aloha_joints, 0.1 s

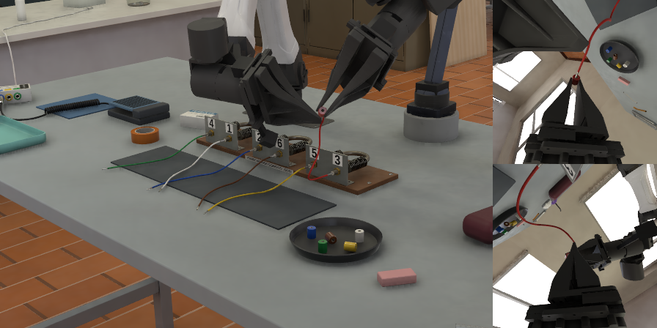R joints 24 25 118 -44 15 18, 380 25 947, -16 99 -4, -88 -13 46, 0. L joints 41 -8 124 8 122 59, 414 73 981, 88 -6 -47, -25 79 -56, 11. Camera 1302 758 1293, -68 -65 -33, -68 73 -4
[0.709, -0.134, 2.161, 0.136, 2.126, 1.025, 0.14, 0.415, 0.439, 2.054, -0.762, 0.256, 0.319, 0.00]

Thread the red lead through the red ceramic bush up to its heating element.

[0.709, -0.134, 2.161, 0.136, 2.124, 1.025, 0.10, 0.415, 0.439, 2.053, -0.762, 0.256, 0.325, 0.00]
